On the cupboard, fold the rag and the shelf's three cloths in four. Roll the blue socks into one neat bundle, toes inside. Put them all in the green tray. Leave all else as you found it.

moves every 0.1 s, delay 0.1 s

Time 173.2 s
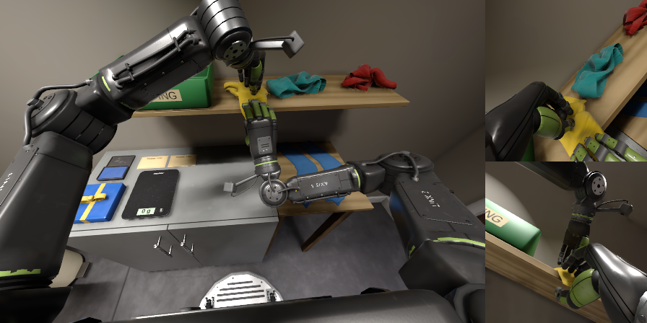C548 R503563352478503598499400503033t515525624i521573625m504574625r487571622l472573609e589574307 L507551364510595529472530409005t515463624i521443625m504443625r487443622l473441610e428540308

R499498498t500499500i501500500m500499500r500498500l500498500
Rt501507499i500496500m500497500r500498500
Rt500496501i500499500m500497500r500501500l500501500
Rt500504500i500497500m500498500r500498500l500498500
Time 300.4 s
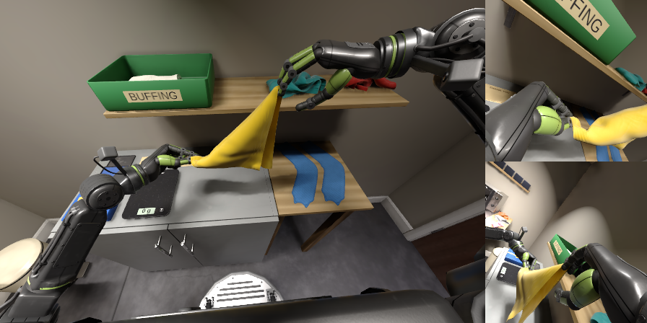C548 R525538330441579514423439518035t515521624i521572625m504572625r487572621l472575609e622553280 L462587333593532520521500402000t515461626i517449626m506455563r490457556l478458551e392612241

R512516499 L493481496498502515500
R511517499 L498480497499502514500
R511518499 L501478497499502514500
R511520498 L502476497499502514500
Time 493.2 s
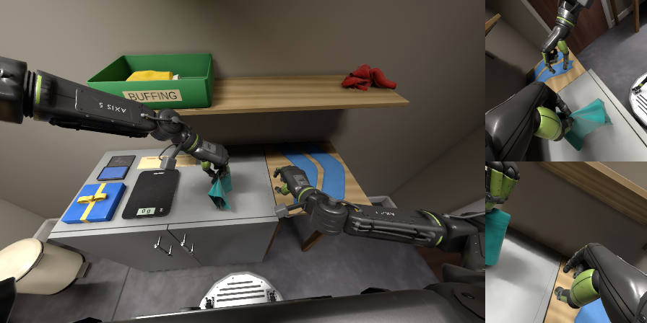C548 R530617333476586544493453588017t515524624i515569625m506543574r490540566l479539560e619582273 L480607329501600499400501493000t516460622i517445623m507455563r490457556l478458551e409514292

hold
hold
hold
hold
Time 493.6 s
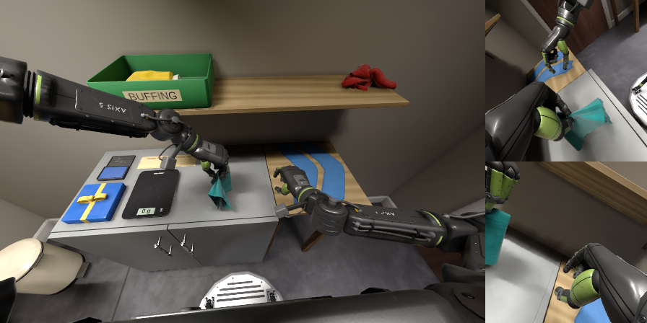C548 R530617333476586544493453588017t515524624i515569625m506543574r490540566l479539560e619582273 L480607329501600499400501493000t516460622i517445623m507455563r490457556l478458551e409514292

hold
hold
hold
hold
L497500499e495505500
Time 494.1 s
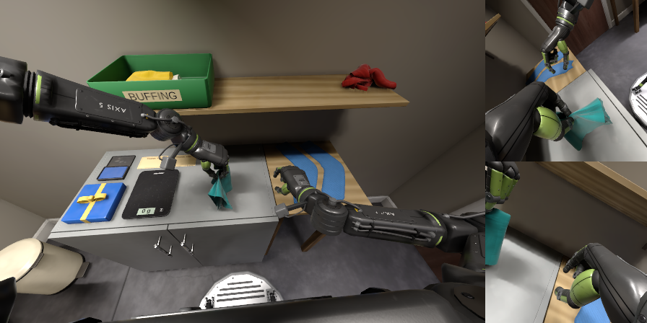C548 R530617333476586544493453588017t515524624i515569625m506543574r490540566l479539560e619582273 L480607329501600499400501493000t516460622i517445623m507455563r490457556l478458551e409514292

L494501499e490509499
L490504499501500498500e485513498
L487505499501500497500e480516496
L484506499500500497500e478520495
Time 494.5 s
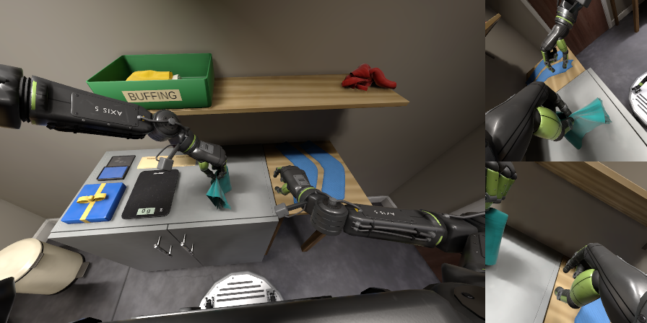C548 R530617333476586544493453588017t515524624i515569625m506543574r490540566l479539560e618582273 L477608329502600500400502493000t516460622i517445623m507455563r490457556l478458551e405517291

L483508499500500497500e477522494
L483508500501500497500e478523493
L484508500501500496500e479524492
L485509499500500496500e480524491
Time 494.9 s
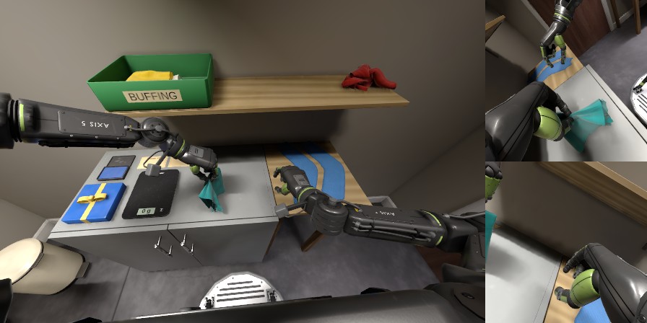C548 R530617333476586544493453588017t515524624i515569625m506543574r490540566l479539560e619582273 L471612330506600501400506493000t516460622i517445623m507455563r490457556l478458551e395527288

L485509499500500496500e483524492
L485511499500500496500
L485512500500500495500
L485512500500500495500
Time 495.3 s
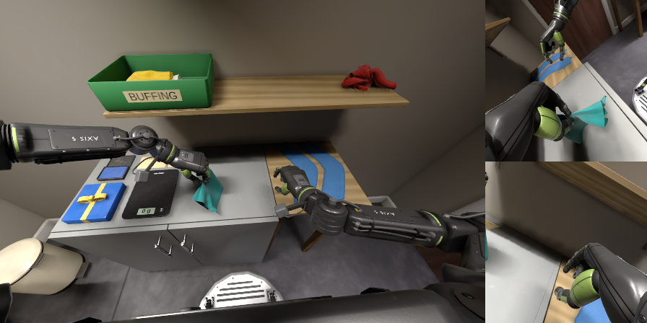C548 R530617333476586544493453588017t515524624i515569625m506543574r490540566l479539560e619582273 L464616330513599501401513493000t516460622i517445623m507455563r490457556l478458551e387537284

L486512499501500495500
L487512499501500494500
L486513498500500494500
L486514498500500494500
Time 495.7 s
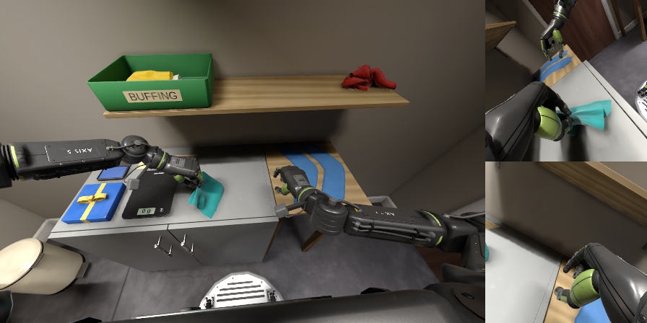C548 R530617333476586544493453588017t515524624i515569625m506543574r490540566l479539560e619582273 L458622330521598502402521493000t516460622i517445623m507455563r490457556l478458551e382546280

L486515498501500493500
L486516498501500492500
L486517498500500492500
L487516498500500492500
